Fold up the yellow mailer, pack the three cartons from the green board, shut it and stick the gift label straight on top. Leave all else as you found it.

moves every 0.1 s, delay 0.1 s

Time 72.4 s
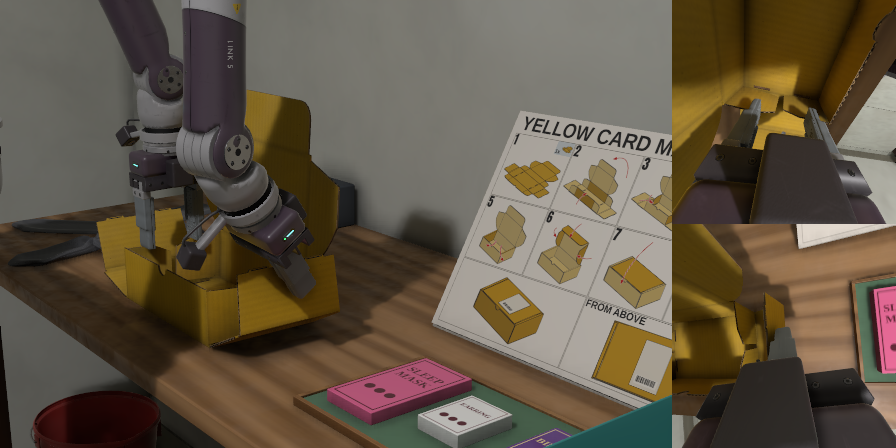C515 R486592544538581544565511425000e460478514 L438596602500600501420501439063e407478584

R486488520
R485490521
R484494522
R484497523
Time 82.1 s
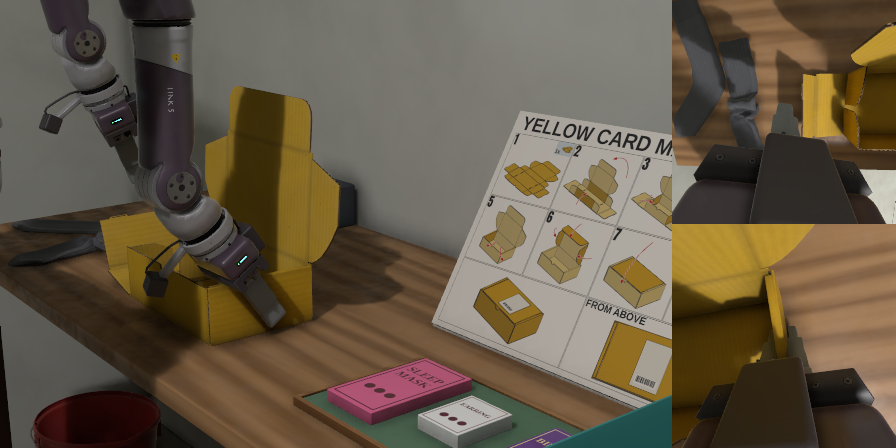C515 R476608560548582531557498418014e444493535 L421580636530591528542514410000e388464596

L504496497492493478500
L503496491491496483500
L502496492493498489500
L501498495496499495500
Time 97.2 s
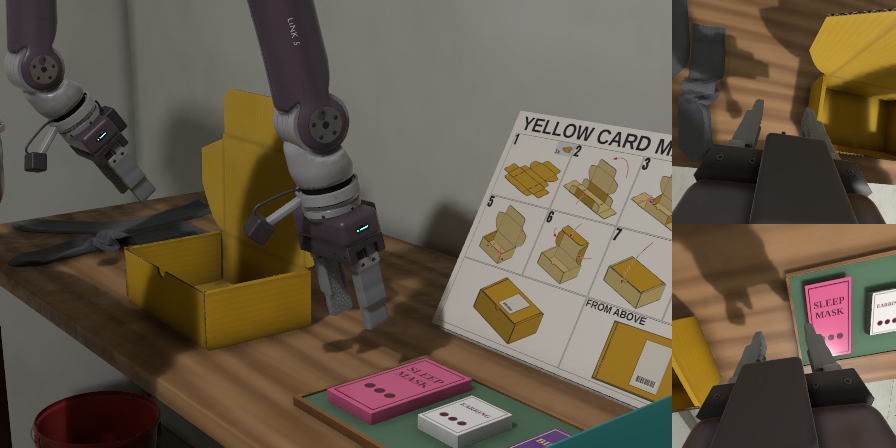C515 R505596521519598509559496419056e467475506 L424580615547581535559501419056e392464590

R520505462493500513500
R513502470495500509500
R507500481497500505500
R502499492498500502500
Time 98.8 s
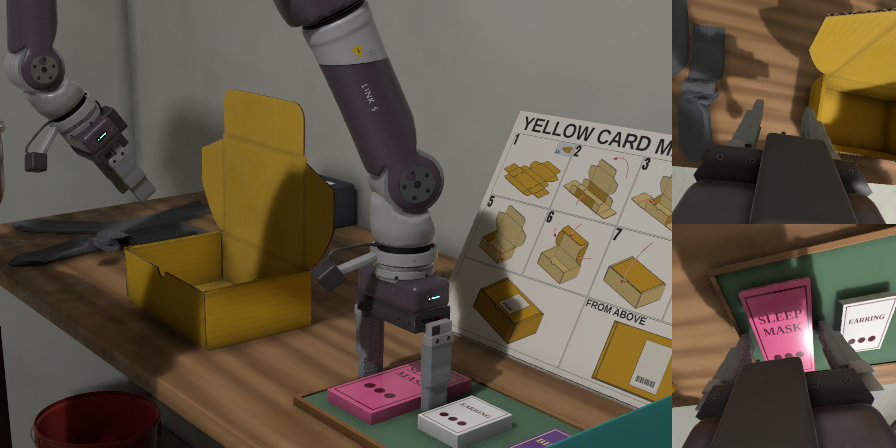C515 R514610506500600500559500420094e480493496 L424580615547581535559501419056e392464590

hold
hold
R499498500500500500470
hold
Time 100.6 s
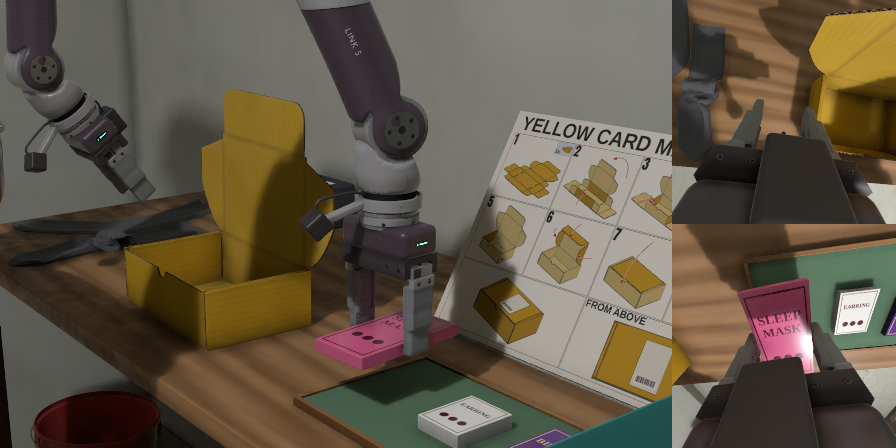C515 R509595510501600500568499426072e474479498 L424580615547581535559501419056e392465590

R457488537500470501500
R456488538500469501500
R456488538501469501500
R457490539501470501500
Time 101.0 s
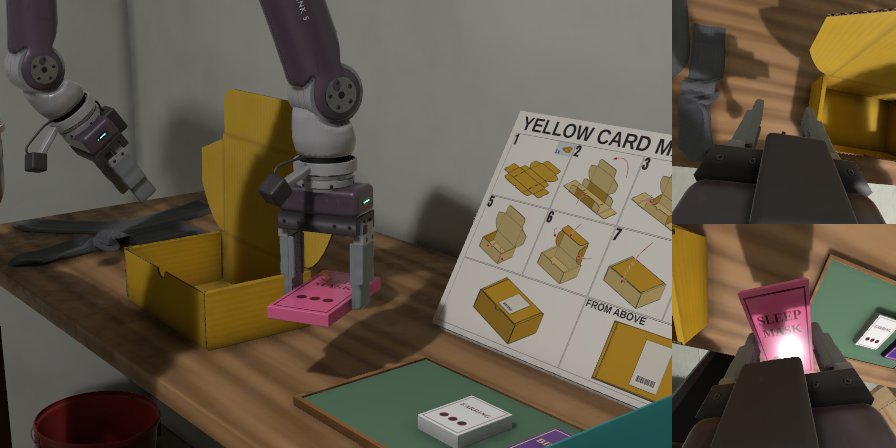C515 R492589525501600499593499462072e464471509 L424580615547581535559501419056e392465590

R459492542500471501500
R461494545500472501500
R464496548501473501500
R466498551501474501500
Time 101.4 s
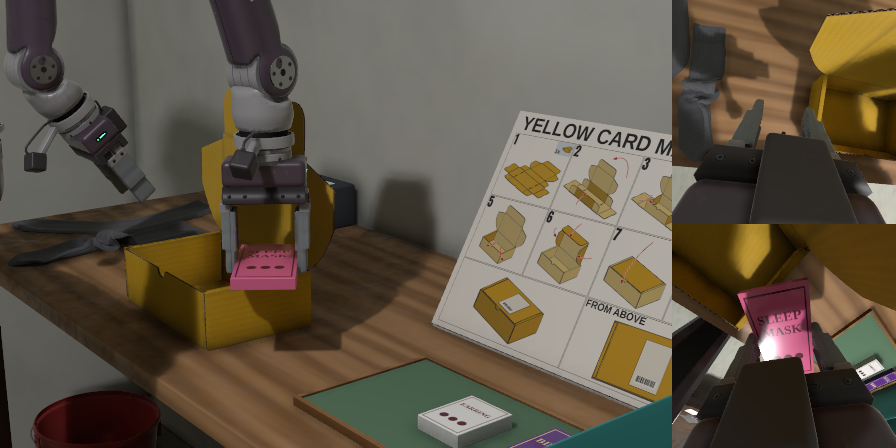C515 R474586543501600499600500505072e452467521 L424580615547581535559501419056e392465590

R468499553501474501500
R469501552501475500500
R473507547501478500500
R478515539501482501500
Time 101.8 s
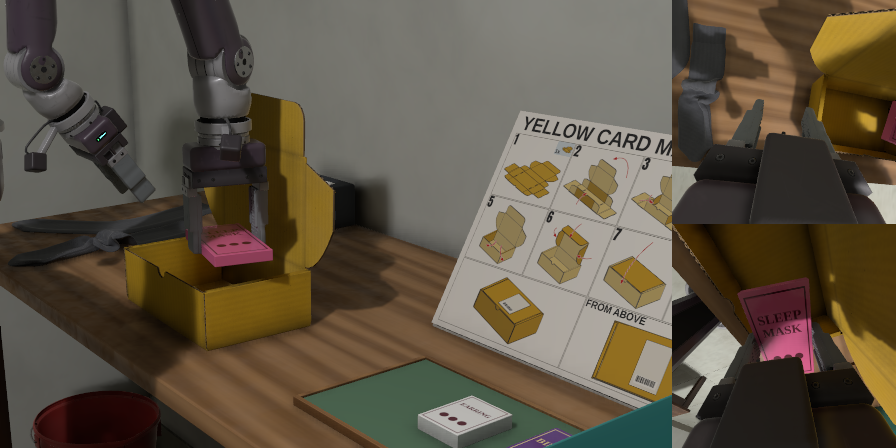C515 R461586566500600499591500541072e441471533 L424580615547581535559501419056e392465590

R489529524501489501500
R498542511
R501544502502499500500
R500539499
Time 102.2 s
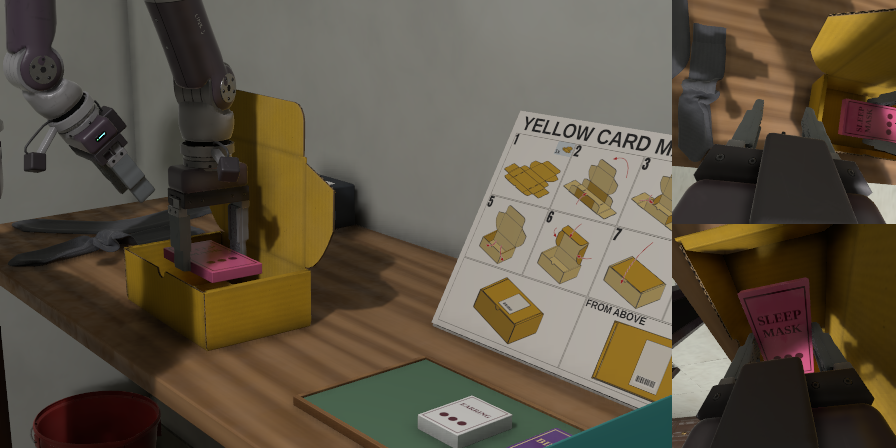C515 R455598578500600499582501557072e438485542 L424580615547581535559501419056e392465590

R500526499
R500513499
R499506498
R499505498
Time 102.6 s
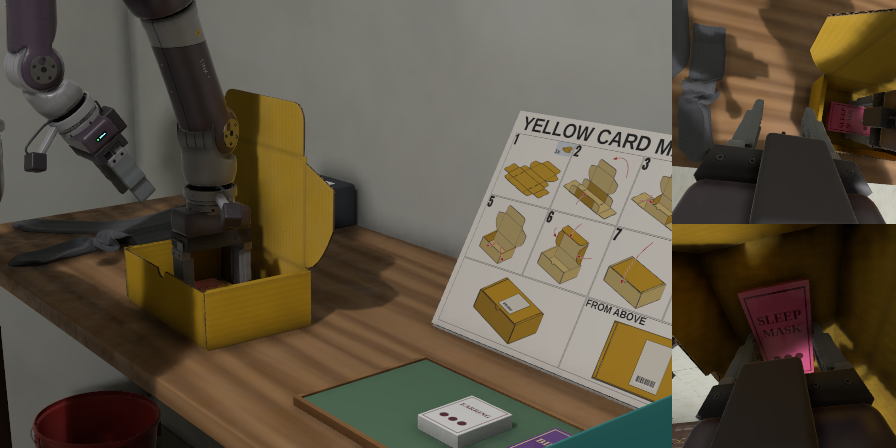C515 R456610578500600500582500557072e439495544 L424580615547581535559501419056e392464590

R500503499
hold
R500501499
hold
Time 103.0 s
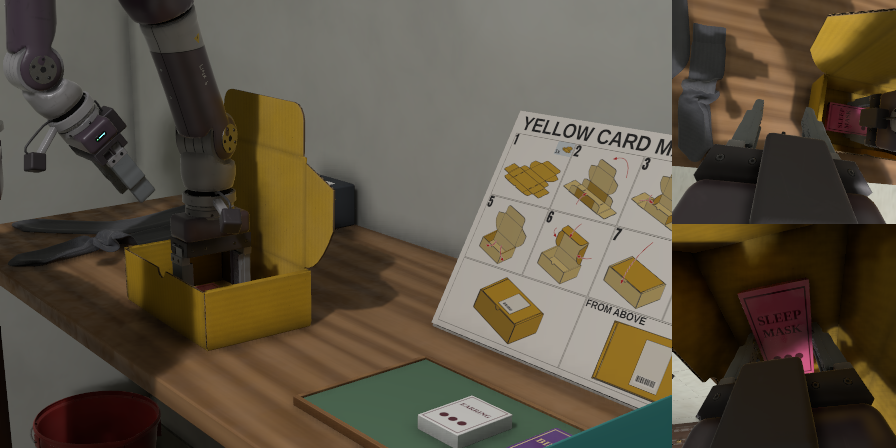C515 R455612578500600500582500557072e439496544 L424580615547581535559501419056e392465590

R500501499500499500514
hold
hold
hold
R499496499
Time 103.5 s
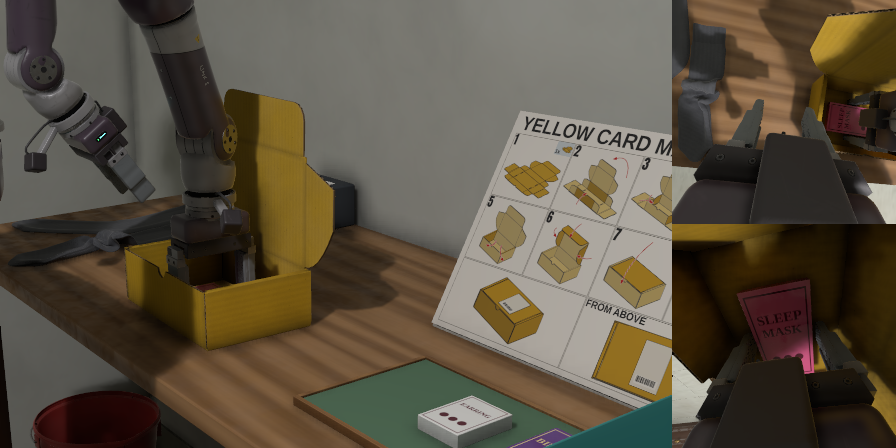C515 R456612578500600500582500557086e439496544 L424580615547581535559501419056e392465590

R499476499
R500455499
R501447497500502500500
R504451491500505501495
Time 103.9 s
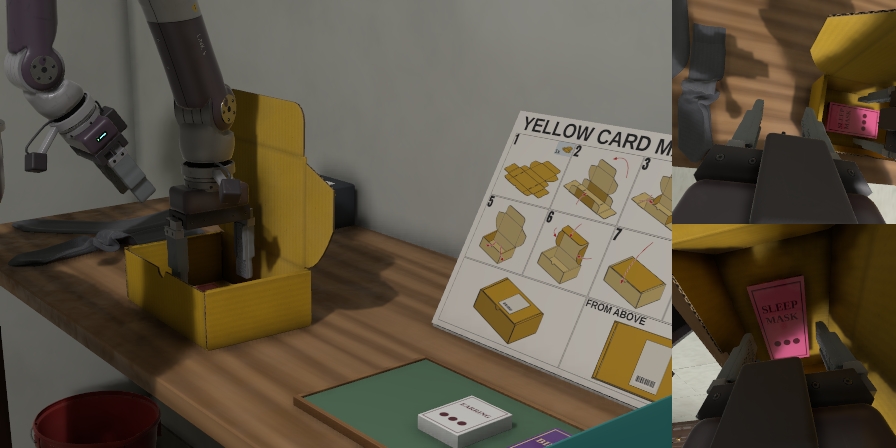C515 R456599578501600500582499557086e438488542 L424580615547581535559501419056e392465590

R513466475500513501500
R521482459499522500495
R526491449499528500500
R528494445499531500496
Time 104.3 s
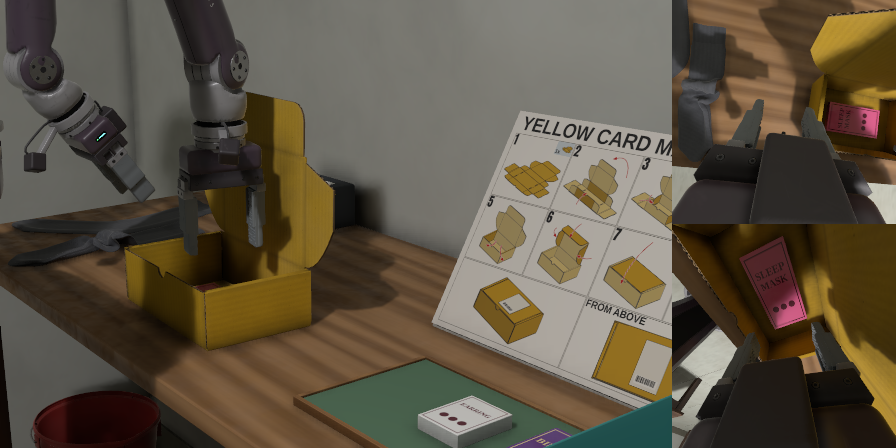C515 R462587565500600501593499536076e441473534 L424580615547581535558501419056e392465590

R529496443499531500500
R530498443499529500500
R533499445499526500500
R536500447499522500500
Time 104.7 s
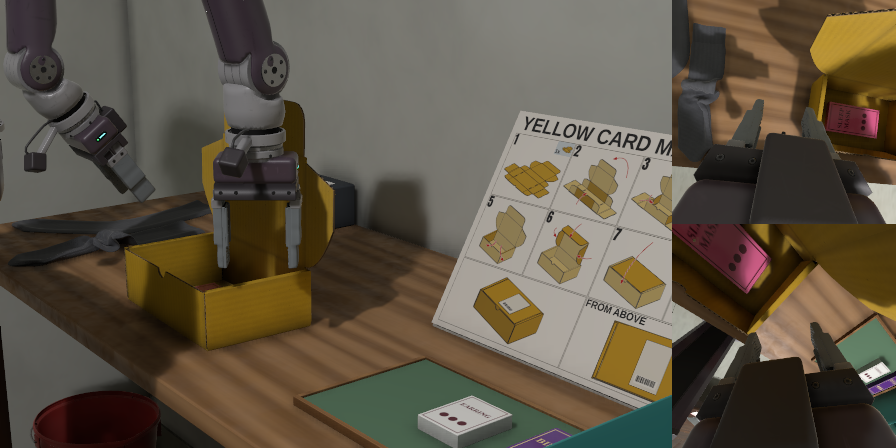C515 R475586542500600500600500492072e451467521 L424580615547581535559501419056e392465590

R540501450499519500500
R542503451499516500497
R542504452499515499497
R542503452499515499500
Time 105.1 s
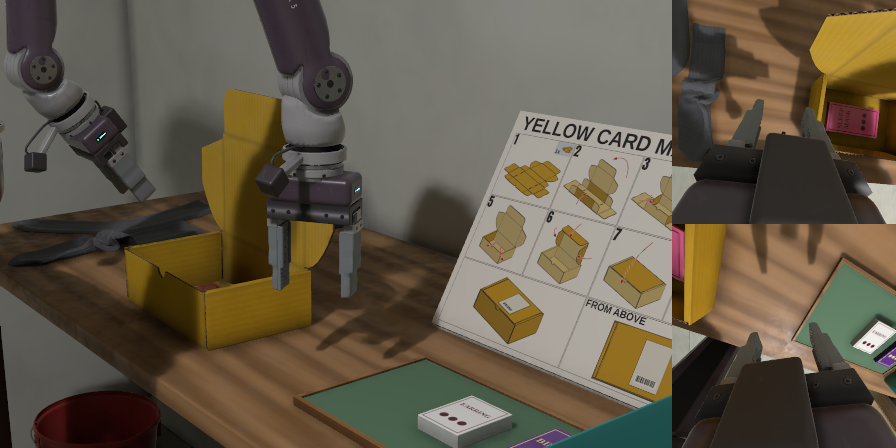C515 R493587521499600500594501466069e463468507 L424580615547581535559501419056e392465590

R542503452499514499500
R543503452499514499500
R543503452499515499500
R543503451499515499500
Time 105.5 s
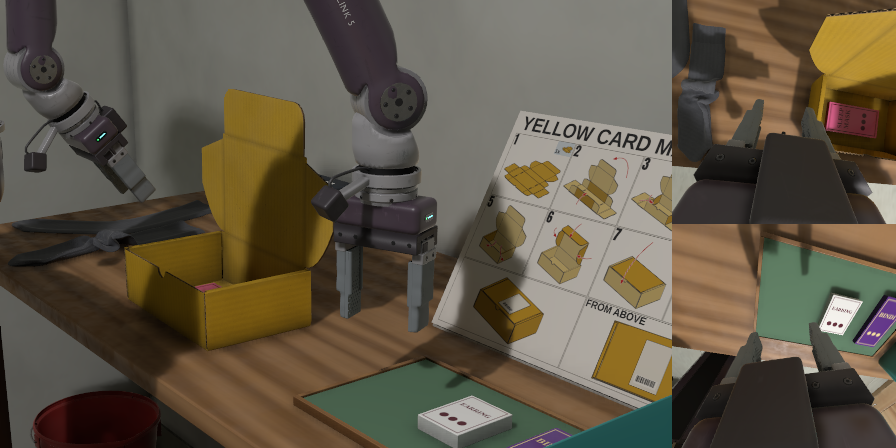C515 R511589501499600500584501446069e473474493 L424580615547581535559501419056e392465590

R542504451499514499500
R542503452499514499500
R542503452500515499500
R540505454500514499500
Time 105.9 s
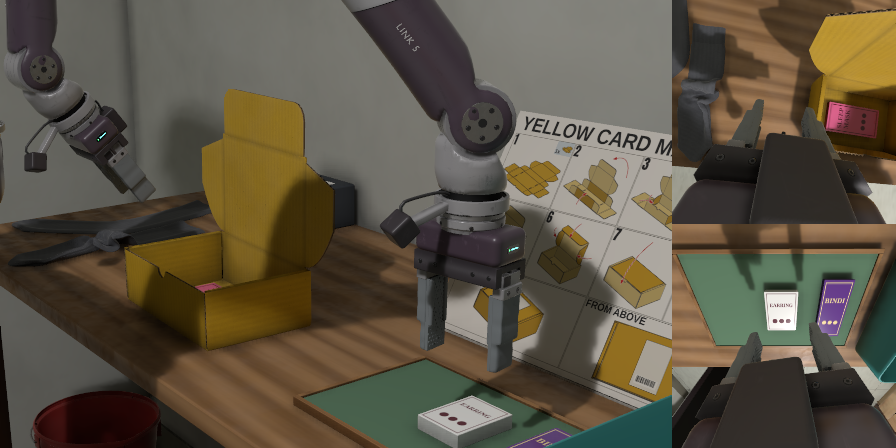C515 R530591481499600500571501430069e481483480 L424580615547581535559501419056e392465590

R530514465499510499500
R519522477499507499500
R508516489
R502505497
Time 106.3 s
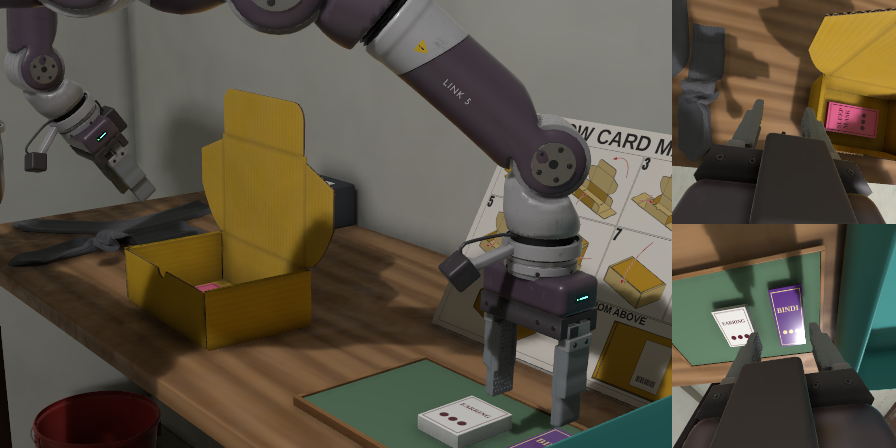C515 R542598467498600501561502420069e485500471 L424580615547581535559501419056e392465590

hold
hold
R500508499500501499500
R502517498
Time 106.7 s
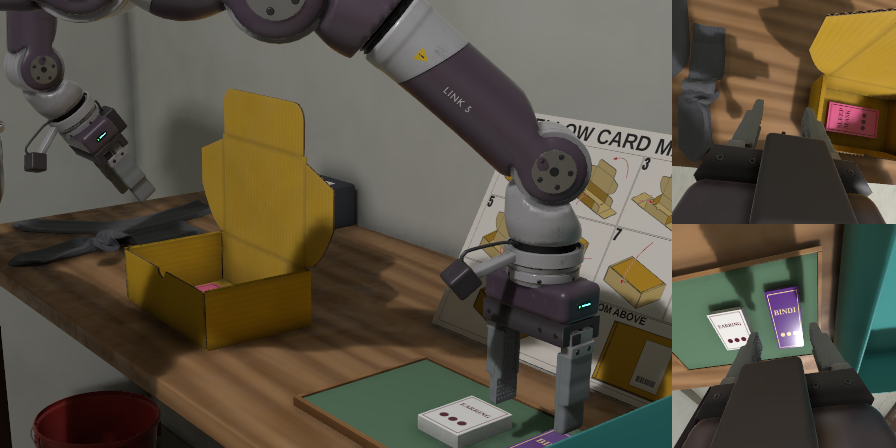C515 R543598467500600500560500420069e486502470 L424580615547581535559501419056e392465590

R501521498500501500500
R500520499
R499517500
R499511501
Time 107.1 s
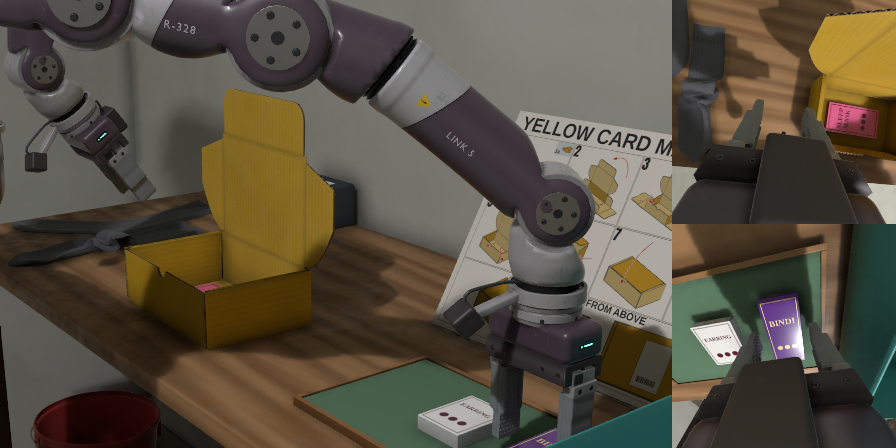C515 R543608467499600500559501420069e486512470 L424580615547581535559501419056e392465590

R498505501
hold
R499498500
hold
R499498500500500499469
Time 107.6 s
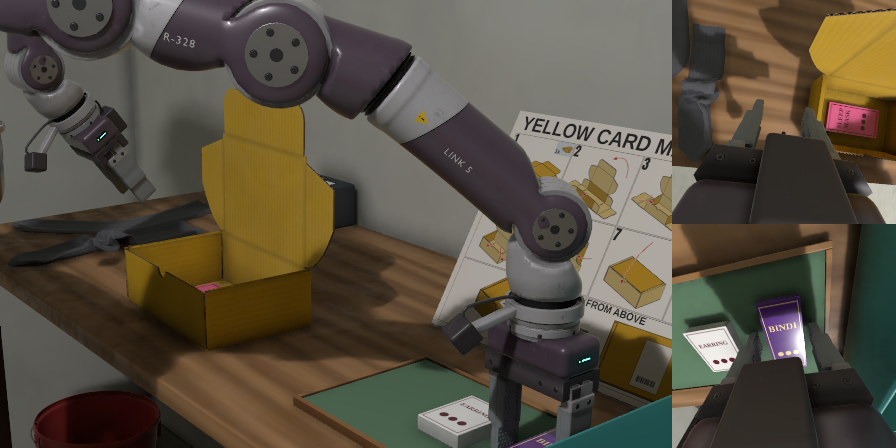C515 R543610467500600500559501420069e486515470 L424580615547581535559501419056e392465590

hold
hold
hold
R499499500
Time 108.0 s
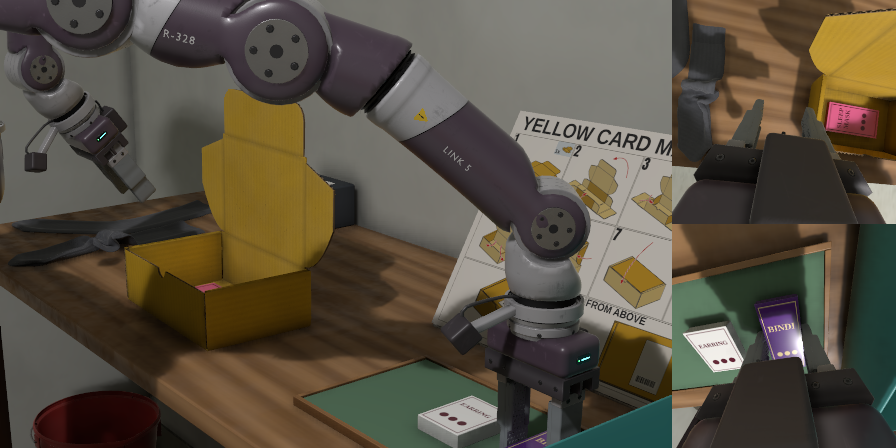C515 R543610467500600500559500420047e486515470 L424580615547581535559501419056e392465590

hold
hold
R498479501
R497461503
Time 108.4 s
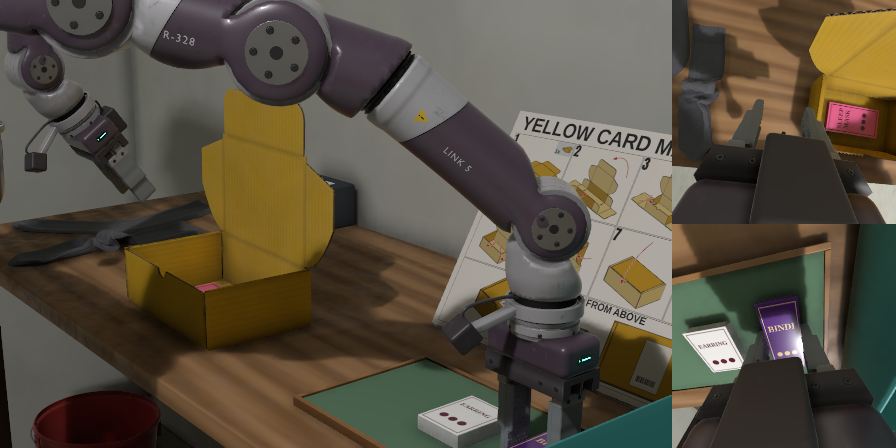C515 R543610467500600500559500420047e486515470 L424580615547581535559501419056e392465590

R489459511
R479470521
R469480532
R462488540
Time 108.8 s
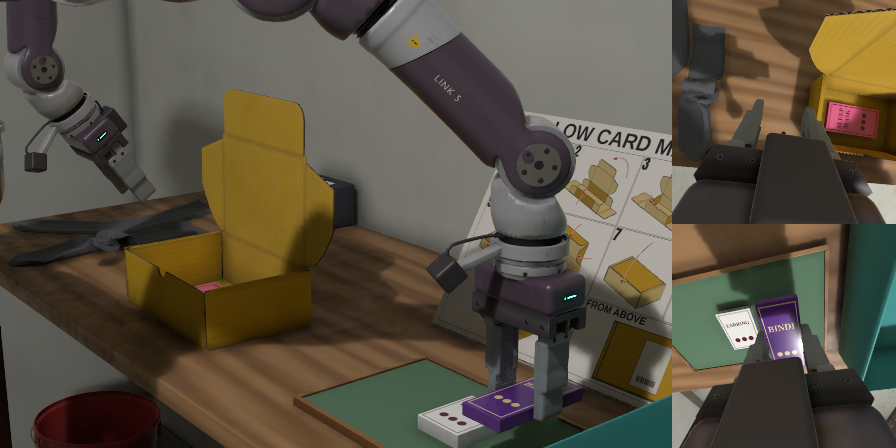C515 R539596471501600500559499420047e484495473 L424580615547581535559501419056e392465590

R459491544
R457492545500501501500
R457493546
R457493545
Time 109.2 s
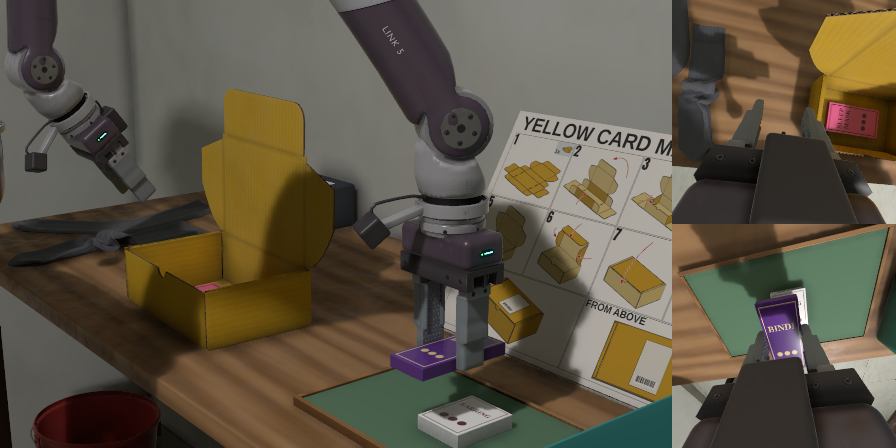C515 R522592489501600500559499419047e478481484 L424580615547581535559501419056e392465590

R457493545
R458493545
R457493545
R457493545
